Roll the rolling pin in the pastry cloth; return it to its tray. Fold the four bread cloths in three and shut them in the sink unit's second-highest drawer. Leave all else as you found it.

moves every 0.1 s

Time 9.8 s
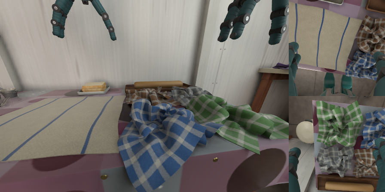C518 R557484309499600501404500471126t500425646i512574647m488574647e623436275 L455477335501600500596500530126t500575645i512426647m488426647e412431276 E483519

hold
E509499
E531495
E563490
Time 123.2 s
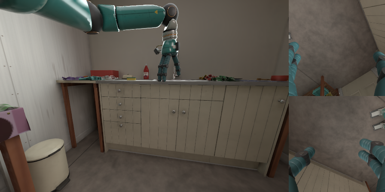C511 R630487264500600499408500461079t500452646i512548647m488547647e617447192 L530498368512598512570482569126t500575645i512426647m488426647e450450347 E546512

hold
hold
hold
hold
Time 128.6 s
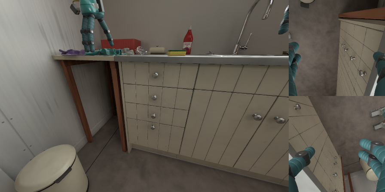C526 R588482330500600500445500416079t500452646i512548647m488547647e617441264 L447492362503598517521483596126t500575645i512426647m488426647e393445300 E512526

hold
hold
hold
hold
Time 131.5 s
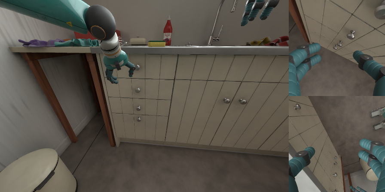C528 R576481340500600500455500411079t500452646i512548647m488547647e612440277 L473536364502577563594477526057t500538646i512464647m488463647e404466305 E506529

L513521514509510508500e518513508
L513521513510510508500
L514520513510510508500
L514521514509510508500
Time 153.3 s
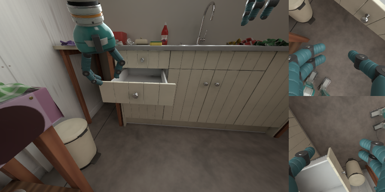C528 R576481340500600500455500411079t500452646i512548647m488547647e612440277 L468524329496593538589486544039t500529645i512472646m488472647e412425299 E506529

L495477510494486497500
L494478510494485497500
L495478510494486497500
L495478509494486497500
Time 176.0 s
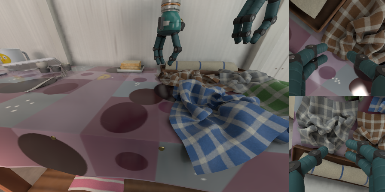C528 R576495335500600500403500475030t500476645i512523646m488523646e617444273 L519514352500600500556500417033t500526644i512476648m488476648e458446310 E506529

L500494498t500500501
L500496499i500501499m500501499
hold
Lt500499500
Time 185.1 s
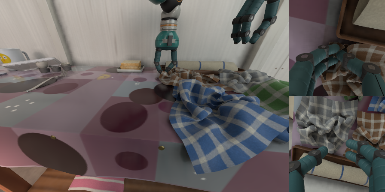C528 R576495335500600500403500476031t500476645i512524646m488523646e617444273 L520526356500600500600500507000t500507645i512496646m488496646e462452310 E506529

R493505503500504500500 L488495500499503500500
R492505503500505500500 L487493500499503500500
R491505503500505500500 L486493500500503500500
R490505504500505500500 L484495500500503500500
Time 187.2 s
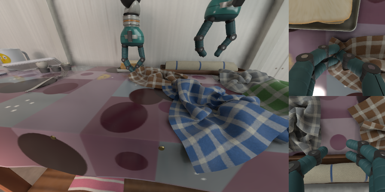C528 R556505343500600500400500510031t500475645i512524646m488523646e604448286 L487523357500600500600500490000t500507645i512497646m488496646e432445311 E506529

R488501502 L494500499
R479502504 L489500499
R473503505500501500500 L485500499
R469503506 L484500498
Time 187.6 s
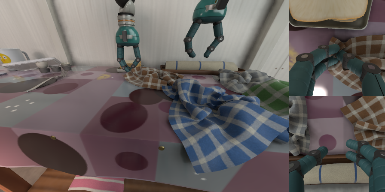C528 R546506345500600500401500510031t500475645i512524646m488523646e598449290 L482523356500600500600500490000t500507645i512497646m488496646e428445311 E506529

R468503506e477499512 L484500498e489496496
R468503505 L484500498e488496497
R469503506501500500500 L484499498e487496496
R469504506 L484500498
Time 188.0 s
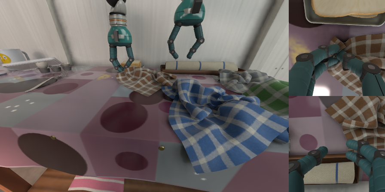C528 R532507348500600500401500510031t500475645i512524646m488523646e587449295 L475523355500600500600500490000t500507645i512497646m488496646e422443309 E506529

R468504506 L483500498
R468503506 L483499498499501500500
R468503505 L484499498
R469503505 L485500498
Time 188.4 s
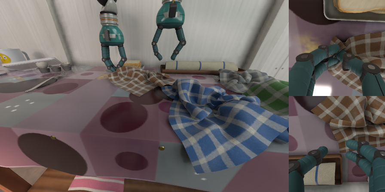C528 R518509350500600500401500510031t500475645i512524646m488523646e575451299 L468523354500600499599500489000t500507645i512497646m488496646e416442307 E506529

R471503505 L485500498
R477503505 L488500499
R484502503 L492500499
R492500501
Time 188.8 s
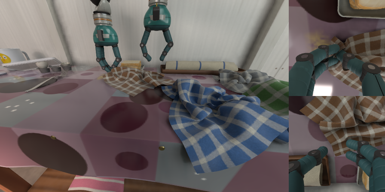C529 R509510351500600500401500510031t500475645i512524646m488523646e565453301 L463523354500600499599500490000t500507645i512497646m488496646e412442305 E506529

L499500500
hold
hold
R499503503500498501500
R498506506500495501500
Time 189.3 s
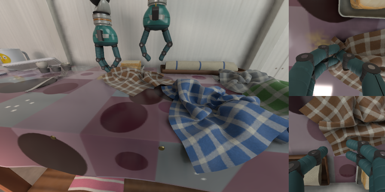C528 R509509352500600500400500510031t500475645i512524646m488523646e564453301 L463523354500600499599500490000t500507645i512497646m488496646e412442305 E506529

R496510510500491500500
R494513512500489500500
R494515513500488500500
R495515513500488500500
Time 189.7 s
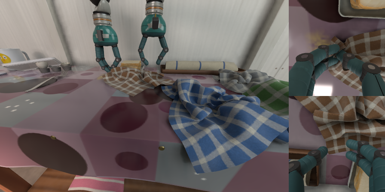C528 R506515357499600500400499494031t500475645i512524646m488523646e557457302 L463523354500600499599500490000t500507645i512497646m488496646e412442305 E506529

R496514511501491500500
R496513508501494500500
R498513504
R499513501e497503500
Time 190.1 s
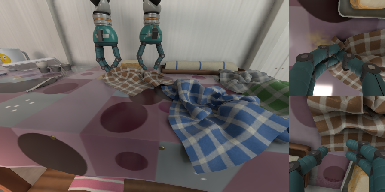C528 R505521360499600500401499484031t500475645i512524646m488523646e552461302 L463523354500600499599500490000t500507645i512497646m488496646e412442305 E506529

R500510501
R500505501
R500503500
hold
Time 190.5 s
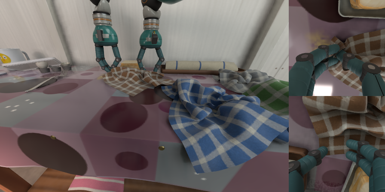C528 R505524361499600500401499484031t500475645i512524646m488523646e551461302 L463523354500600499599500490000t500507645i512497646m488496646e412442305 E506529

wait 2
R500501500
R500502500
R500503500
R500503500
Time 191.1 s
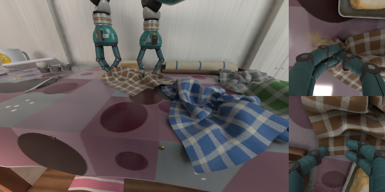C528 R505525361499600500401499484031t500475645i512524646m488523646e551462302 L463523354500600499599500490000t500507645i512497646m488496646e412442305 E506529

R500503500
R500503500
R500504500
hold
Rm500501501
Ri500500501
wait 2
Rt500504500i500495500m500496500
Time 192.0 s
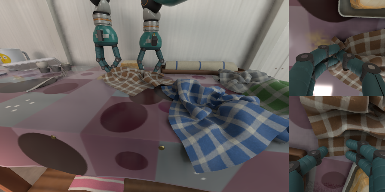C528 R504525361499600501401499484031t500475645i512524647m488523646e551462302 L463523354500600499599500490000t500507645i512497646m488496646e412442306 E506529

R499504500
R498503500t500504500i500495500m500495500
R498503499t500504500i500495500m500496500
R497503499t500504500m500496500
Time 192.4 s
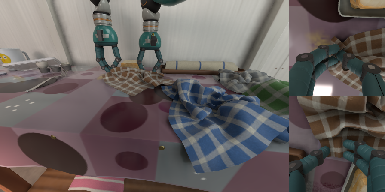C528 R504525361499600501401499484023t500479645i512519646m488519646e551462302 L463523354500600499599500490000t500507645i512497646m488496646e412442306 E506529

R497503499t500504500i500496500m500496500
R497503500t500504500i500496500m500496500
R497503500t500504501i500496501m500496501
R497503499i500496501m500496501
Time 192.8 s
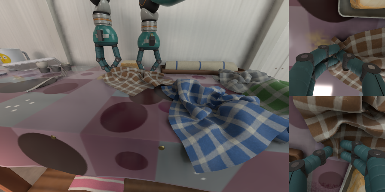C528 R503525361499600501401499484013t500484645i512514646m488514646e549463302 L463523354500600499599500490000t500507645i512497646m488496646e412442306 E506529

R497504499t500504500i500496500m500496500
R497504499t500505500i500495500m500495500
Rt500505500i500495500m500495500
R500503500t500504500i500495500
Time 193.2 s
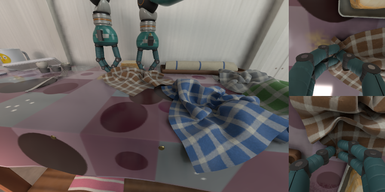C528 R502525360499600501401499484002t500489645i512508647m488508647e548463302 L463523354500600500599500490000t500507645i512497646m488496646e412442305 E506529

Rt500505500i500495500m500495500
Rt500500499i500494500m500495500
Ri500494500m500494500
Rt500502499i500498499m500496499
R501503499t500517493i500489494m500489494 L500499500
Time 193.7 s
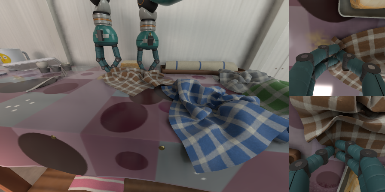C528 R501525360499600501401499484000t500487646i512505648m488505647e548462302 L463523354500600500599500490000t500507645i512497646m488496646e412442306 E506529

R501501498500501499500t500529485i500480489m500481489 L500498500501500500500
R501497497500502499500t500534478i500474484m500475485 L499495500
R500491495501503500500 L498492499501500500500
R499487493502504500500 L498490499502500500500
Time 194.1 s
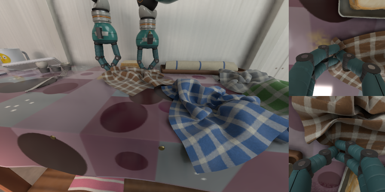C529 R501523359500600501401500487000t500494644i512504647m488502646e551461302 L463521354500600501599500490000t500507645i512497646m488496646e411441305 E506529

R499486492502505500500 L498490499502500500500
R499486492502506500500 L498489499502500500500
R499485492502505500500m500478486 L498489499502500500500
R499484491502505499500 L498488498502499499500
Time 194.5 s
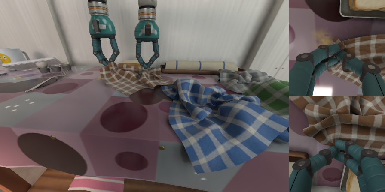C529 R501517355500600505400500495000t500494644i512504646m488501645e556457302 L462516353500600504599500490000t500507645i512497646m488496646e408438303 E506529

R499484491502505499500 L499487497503500499500
R498482490502505500500 L498485496503500500500
R497479488503504500500t500529480e508483498 L497481494503500500500e491487490
R495476486504504500500 L496477492504500500500e489485488
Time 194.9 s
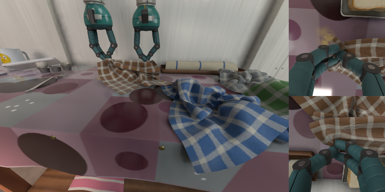C529 R500509351501600509400501502000t500494644i512504646m488501645e560451301 L461509351501600509600500490000t500507645i512497646m488496646e405434300 E506529

R494474485504503500500 L495475490505500500500e487485486
R494473484505503500500 L495474489505500499500
R495473484505503500500 L495473489505500499500
R495472485505503500500 L495471489505500500500
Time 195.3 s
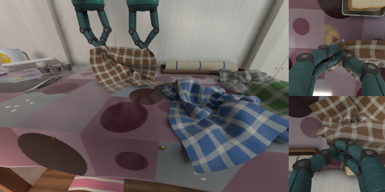C528 R498497344502599516400501507000t500494644i512504647m488501645e563443300 L459497347502599517600500490000t500507645i512497646m488496646e399428293 E506529

R495471485505503500500 L496471488505500500500
R495469485506502500500 L496469487506500499500
R497467486507501499500e502476492 L496467487507500499500
R497466487508500499500e502475491 L497466487508500499500
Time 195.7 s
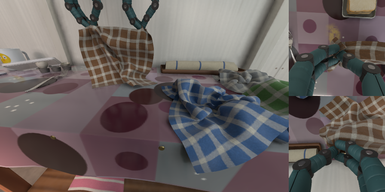C529 R496483338503597526400500510000t500494644i512504647m488501645e564434297 L457484342503596526600500490000t500507645i512497646m488496646e393424286 E506529

R497466487508500499500e501477491 L498466487508500499500
R498466488508500499500e501479491 L498466487508500500500m500525485
R498468488507500499500e500481491 L498469488507500500500
R498473490506500499500e499483492 L498473490506500499500e492500491
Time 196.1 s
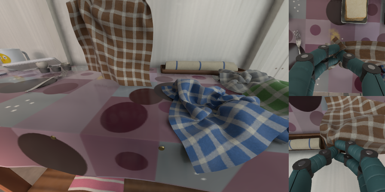C528 R495469332504593537400500510000t500494644i512504647m488501645e565424293 L456469336504592538600500490000t500507645i512497646m488496646e389421279 E506529

R498481493504500499500 L499481493504500499500
R499489496503500500500 L499490496502500500500
R500496499501500500500 L500496499
L500499500
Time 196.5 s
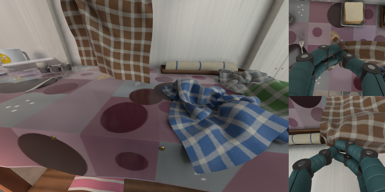C528 R495463330504591542400500510000t500494644i512504647m488501645e565421291 L456463334504591542600500490000t500507645i512497646m488496646e387421278 E506529

hold
hold
hold
hold
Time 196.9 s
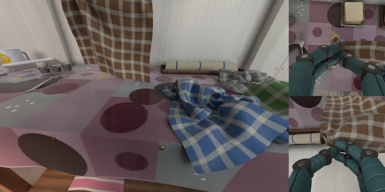C528 R495463330505591541400501510000t500494644i512504647m488501645e565421291 L456463334504591542600500490000t500507645i512497646m488496646e387421278 E506529

hold
hold
hold
hold
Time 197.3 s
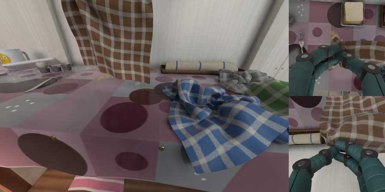C528 R495463330505591541400501510000t500494644i512504647m488501645e565421291 L456463334504591542600500490000t500507645i512497646m488496646e387421278 E506529

hold
hold
hold
hold
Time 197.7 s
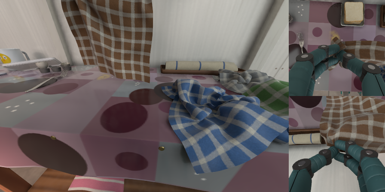C528 R495463330505591541400501510000t500494644i512504647m488501645e565421291 L456464334504591542600500490000t500507645i512497646m488496646e387421278 E506529

hold
R501500504 L501500505501500500500
R501500510501500500500 L501500511
R502500519 L502500519501500500500
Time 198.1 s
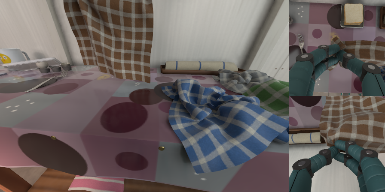C528 R495463332505591542400500510000t500494644i512504647m488501645e564421292 L456464337504590543599500490000t500507645i512497646m488496646e388421279 E506529

R503500526502500500500 L502500525
R503500530 L503501529502500500500
R503499531502500500500 L503500531
R503499531 L503500531502500500500
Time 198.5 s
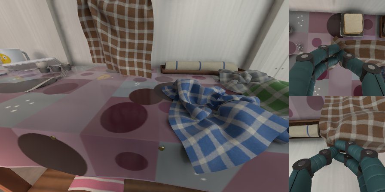C528 R496463345504590544400500510000t500494644i512504647m488501645e562424293 L457464349504590544600500490000t500507645i512497646m488496646e392422284 E506529

R503499531502500500500e491503502 L503500531502500500500e513499510
R503500529503500500500e491501501 L503501529502500500500
R503501524e493504502 L503502524502500500500
R502505514 L502506515
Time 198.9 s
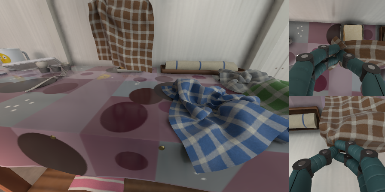C528 R497463357504589546401500510000t500494644i512504647m488501645e558426294 L458464361504589546600500490000t500507645i512497646m488496646e398421289 E506529

R500510505501500500500 L500510505
R499513497 L499512496501500499500
R499515491 L499515490
R499516486 L498517487499500500500
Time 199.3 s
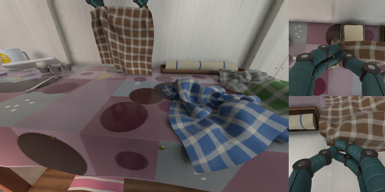C529 R497467358505588547401500510000t500494644i512504647m488501645e560428295 L458468361505588547600500490000t500507645i512497646m488496646e396423289 E506529

R499518484498500500500 L498517485
R499519482497500500500 L498518482498500500500
R498518481497500500500 L498519481497500500500
R498518481497500500500 L498519481497500501500
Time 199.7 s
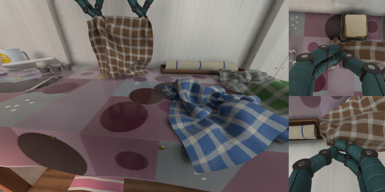C528 R496476349505590544400500510000t500494644i512504647m488501645e563430296 L458477353505590544600500490000t500507645i512497646m488496646e393426287 E506529

R498519481497500500500 L498519481497500501500
R498519481497500501500e504503501 L498519481497500500500
R498518481497500501500 L498519481497500500500
R498518480497500500500 L497519481497500500500e494501495
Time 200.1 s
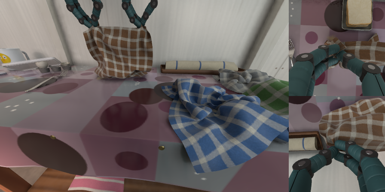C528 R495484341504591541401500510000t500494644i512504647m488501645e565432297 L457486345504591541600500490000t500507645i512497646m488496646e389428285 E506529

R498519480497500500500 L498518481497500500500
R498519481497500500500 L498518481497500500500
R498519481497500500500 L498519480497500500500
R498519481497500501500 L498518481497500500500
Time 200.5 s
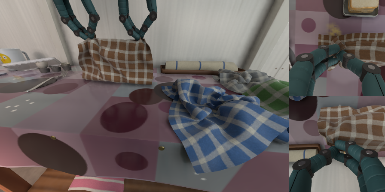C529 R495493332504593537401500510000t500494644i512504646m488501645e566436297 L456494336504593537600499490000t500507645i512497646m488496646e387429283 E506529

R498518481497500501500 L498518481496500501500
R498518480496500500500 L498518481496500501500
R498518480495500500500 L498518480495500500500
R498517480494500501500 L497518480494500500500
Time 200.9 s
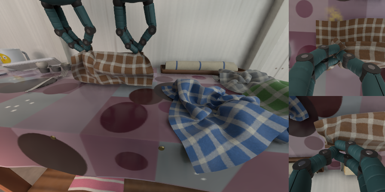C528 R494501324503595532401500510000t500494644i512504646m488501645e566440299 L455502328503595531600500490000t500507645i512497646m488496646e385432283 E506529

R498517480494500501500 L498518480494500501500
R498518480494500500500e498506502 L498518480494500501500
R497517480494500500500 L498517480494500501500
R497517480494500501500 L497517480494500501500
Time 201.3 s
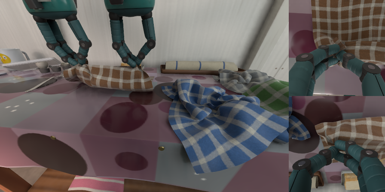C528 R493509315503597523401500510000t500494644i512504646m488501645e566443299 L454510319502597523600500490000t500507645i512497646m488496646e384434283 E506529

R498518480494500501500 L498517480494500500500e499502500
R499517480494500501500 L498517480494500500500
R498517480494500501500 L498516480494500501500
R498515481494500500500 L498515481495500501500
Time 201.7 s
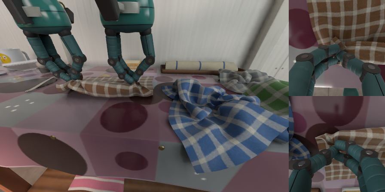C528 R492515307501599516401500510000t500494644i512504646m488501645e565448301 L453517311502599515600500490000t500507645i512497646m488496646e384435284 E506529

R498513482495499500500 L498514483495500500500
R498510483495500501500 L498511484495500500500
R499508485496500501500 L498508485496500501500
R499506486496500500500 L499506486497500501500
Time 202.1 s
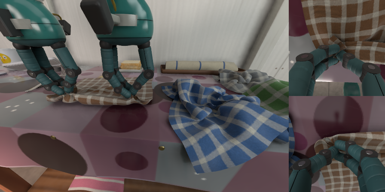C528 R491521298500600508400500510000t500494644i512504646m488501645e565452301 L452522302501600508600500490000t500507645i512497646m488496646e384437284 E506529

R499506488496500500500 L499505487497500500500
R499504491 L499504491497500500500
R499502494499500500500 L499503494
R500501497499500500500
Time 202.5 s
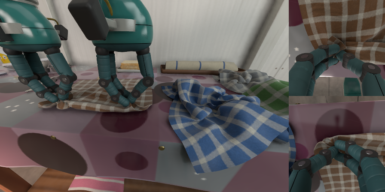C528 R491523294500600504400500510000t500494644i512504646m488501645e564454301 L452524298500600504600500491000t500507645i512497646m488496646e384438284 E506529

R500501499
L500500500
hold
hold
R500498501 L500498501499500500500
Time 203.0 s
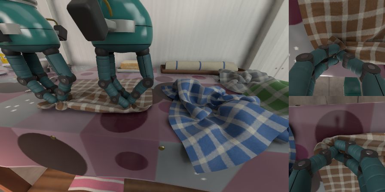C528 R491523294500600503400500510000t500494644i512504646m488501645e564454301 L452524298500600504600500490000t500507645i512497646m488496646e383438284 E506529

R500496503 L500496503
R501493507499500500500e502493499 L500494505499501500500
R501491509498500500500 L500492507498500500500
R500491510 L500491509498500500500
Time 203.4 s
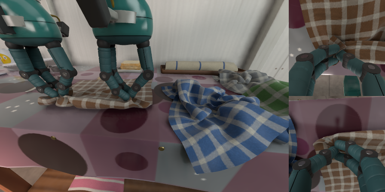C528 R491520297500600502400500510000t500494644i512504646m488501645e565452301 L452521300501600501600500490000t500507645i512497646m488496646e384437284 E506529

R501492511498500500500 L500491509
R501493513 L500493509499500500500
R501496513 L500496510
R501498514 L500498511e504496502
